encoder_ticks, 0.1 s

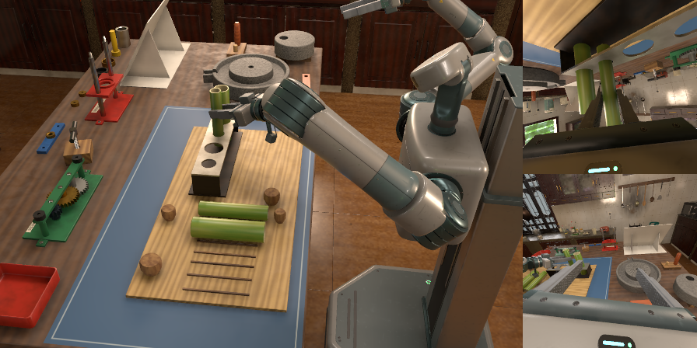R joints 85 131 -37 124 -52 55 13, 310 -539 356, 94 14 -31, 6 -97 -25, 128. L joints 131 4 -120 112 -143 49 -64, 664 -167 172, 80 -47 -38, 50 86 0, 33. Torso joints 440. Base. Camera 335 1169 996, 12 -78 -61, -99 -14 0
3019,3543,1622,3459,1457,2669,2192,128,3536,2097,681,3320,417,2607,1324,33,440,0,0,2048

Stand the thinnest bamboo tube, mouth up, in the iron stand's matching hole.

3019,3544,1622,3459,1457,2669,2192,128,3502,2095,677,3331,376,2635,1342,0,440,0,0,2048
